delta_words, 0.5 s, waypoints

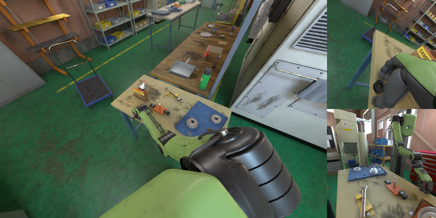R -209 748 473, 0 100 0, -61 0 79, 48, tips 15 15 124, 24 78 125, 6 78 125, -10 40 66. Base. Head -32 54. Camera 1614, 0 80 59, 100 0 0

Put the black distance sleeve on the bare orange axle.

R right 0 tipaway 0 close 12t500506500i500494500m500494500r500501500 B500500500
